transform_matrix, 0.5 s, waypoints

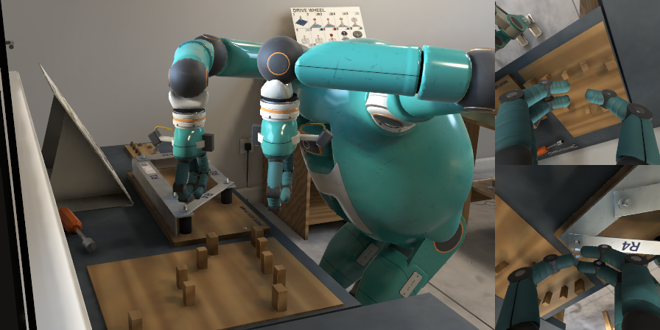R 506 176 77, 0 0 -100, -62 -78 0, 4, tips 0 -12 129, 12 12 131, -12 6 129. L 430 403 137, 0 -1 -100, 51 86 -1, 19, tips 0 19 129, 12 -18 131, -12 -17 130. Base. Camera 830 1262 504, -36 -88 -30, -93 37 1
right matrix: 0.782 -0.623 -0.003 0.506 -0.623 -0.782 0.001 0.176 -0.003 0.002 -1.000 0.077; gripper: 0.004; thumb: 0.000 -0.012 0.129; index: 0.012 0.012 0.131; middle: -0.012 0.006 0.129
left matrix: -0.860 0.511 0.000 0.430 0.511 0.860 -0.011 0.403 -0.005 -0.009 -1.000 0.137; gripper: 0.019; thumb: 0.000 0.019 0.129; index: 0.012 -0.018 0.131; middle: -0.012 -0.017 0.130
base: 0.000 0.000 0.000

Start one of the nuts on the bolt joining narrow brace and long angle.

right matrix: 0.781 -0.624 0.000 0.510 -0.624 -0.781 0.004 0.173 -0.003 -0.003 -1.000 0.071; gripper: 0.000; thumb: 0.000 -0.010 0.128; index: 0.012 0.007 0.128; middle: -0.012 0.006 0.130
left matrix: -0.864 0.504 0.000 0.430 0.504 0.864 -0.011 0.402 -0.006 -0.009 -1.000 0.137; middle: -0.012 -0.018 0.131
